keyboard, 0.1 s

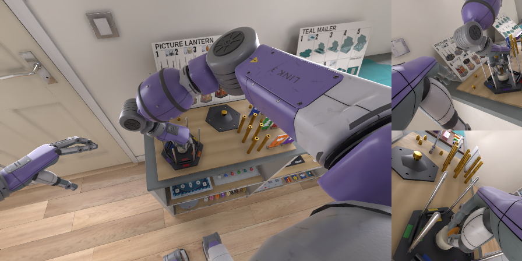R -53 513 299, 5 100 3, 100 -5 -2, 6, tips 15 34 124, 24 56 126, 7 54 125, -10 43 56. L -311 407 169, 38 88 27, -34 40 -85, 96, tips 15 12 123, 21 -106 124, 4 -106 125, -13 -107 122. Base. Head -21 55. Camera 1401, 0 82 58, 100 0 0

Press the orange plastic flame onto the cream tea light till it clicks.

R> z2 index 0 1 0 middle 0 1 0
